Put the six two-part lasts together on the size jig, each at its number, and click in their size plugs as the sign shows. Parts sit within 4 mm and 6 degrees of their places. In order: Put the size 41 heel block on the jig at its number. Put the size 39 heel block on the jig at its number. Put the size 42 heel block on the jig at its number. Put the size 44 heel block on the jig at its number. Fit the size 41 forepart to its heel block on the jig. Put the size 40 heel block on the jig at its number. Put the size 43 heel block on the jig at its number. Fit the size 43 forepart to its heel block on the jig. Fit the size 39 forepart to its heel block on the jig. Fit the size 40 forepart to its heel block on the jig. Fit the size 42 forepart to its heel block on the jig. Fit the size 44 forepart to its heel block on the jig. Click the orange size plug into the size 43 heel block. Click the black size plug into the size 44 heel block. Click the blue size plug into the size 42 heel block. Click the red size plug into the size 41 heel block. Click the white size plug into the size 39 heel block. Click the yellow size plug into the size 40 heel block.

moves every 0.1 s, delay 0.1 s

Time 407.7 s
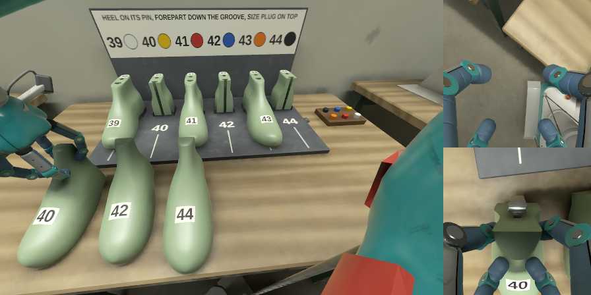C544 R430560297500599514570510429034t500473623i527500622m500520620r480500620e496486310 L389527233479595522503478597065t500539623i539500623m500461623r461500623e380473152 E460543

R501499501t500522489i469499483m501479489r521499489
R501487500t500523488i468499482m501478488r522499488
R501472501500500500500i467499481m501477488r523499487
R502457504t500524488i466499481m501476486r524499486
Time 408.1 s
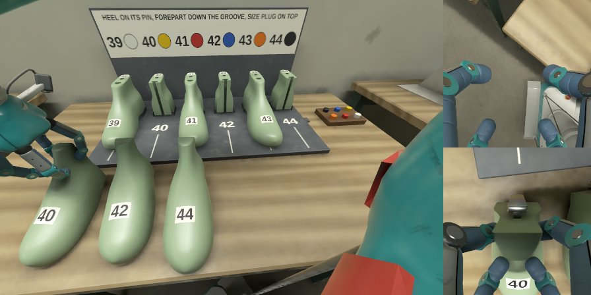C544 R430557297500599515570510429033t500474622i527500622m500520621r480500621e497483311 L389527233479595522503478597065t500539623i539500623m500461623r461500623e380473152 E460543

R505448509500499500500t500525487i465499479m501475484r525499484
R508447518500498500500t500525486i464499478m501474483r526499483
R510451525t500526486i463499477m501473483r527499483
R513457534499499500500t500527485i463499476m501472481r528499481
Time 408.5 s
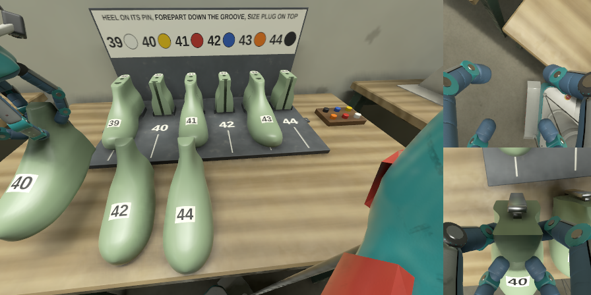C544 R433537304500599515571510430032t500474622i527500622m500520621r480500621e502471319 L389527233479595522503478597065t500539623i539500623m500461623r461500623e380473152 E460543

R516464539498498500500i462499474m501471480r529499480
R518472544498497500500t500528484i461499474m501470480r530499480
R518478547498497500500i460499473m501470479r530499479
R519483549498498500500
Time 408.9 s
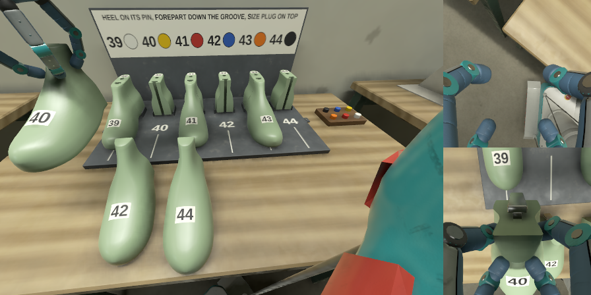C544 R439523322499599512573509432032t500474622i527500622m500520621r480500621e512464328 L389527233479595522503478597065t500539623i539500623m500461623r461500623e380473152 E460543

R519486549498498500500
R519487549499498500500i461499473m501470479r530499479
R519488549499498500500i461499473m501470479r530499479
R519495547498498500500i461499473m501470479r530499479
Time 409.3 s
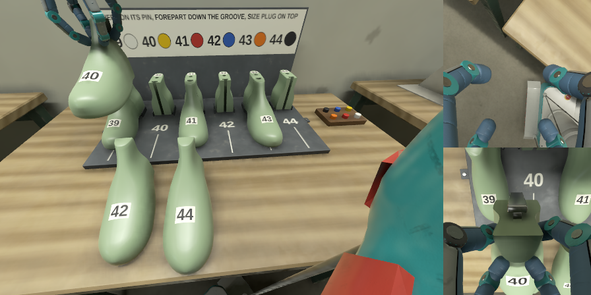C544 R448518344499599510575507434032t500474622i527500622m500520621r480500621e521463334 L389527233479595522503478597065t500539623i539500623m500461623r461500623e380473152 E460543

R517503543498498500500i461499473m501470479r530499479
R511513527i461499473m502470479r530499479
R505519511500499500500t500528483i461499473m502470479r530499479
R501513501i461499473m502470479r530499479
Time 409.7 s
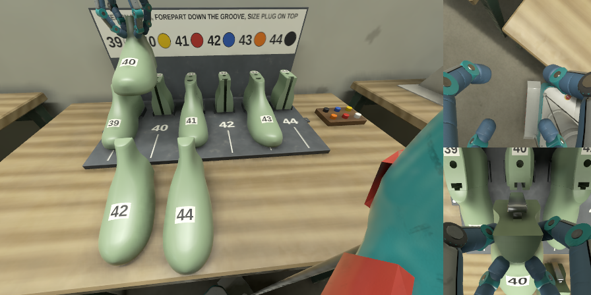C544 R454522359499600508577506436032t500474622i527500622m500520621r480500621e524467336 L389527233479595522503478597065t500539623i539500623m500461623r461500623e380473152 E460543

Ri461499473m502470479r530499480
R501498499i461499473m502470479r530499480
Ri461499473m502470479r530499480
Ri461499473m502470479r530499480
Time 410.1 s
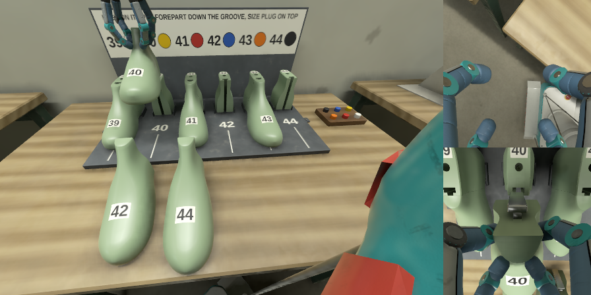C544 R454525360499600508577506437032t500474622i527500622m500520621r480500621e524467336 L389527233479595522503478597065t500539623i539500623m500461623r461500623e380473152 E460543

R501499498499501499500t500528484i461499473m502470479r530499480
R501501498499501498500i461499473m502470479r530498480
R501503498i461499473m502470479r530498480
R501503498i461499473m502470479r530498480
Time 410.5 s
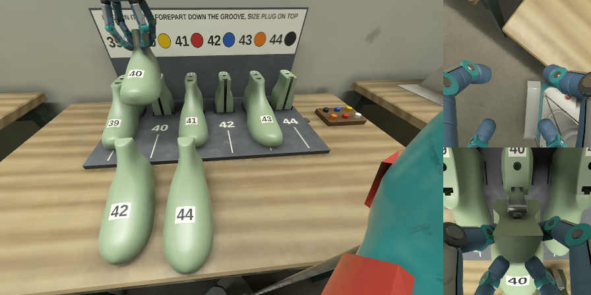C544 R454526359501600508577504436032t500474622i527500622m500520621r480500621e523468336 L389527233479595522503478597065t500539623i539500623m500461623r461500623e380473152 E460543

R501503498i461499473m502470479r530498480
R501502499i461499472m502470478r530498479
R501502499i461498472m502470478r530498479
R501503500i461498473m502470479r530498480
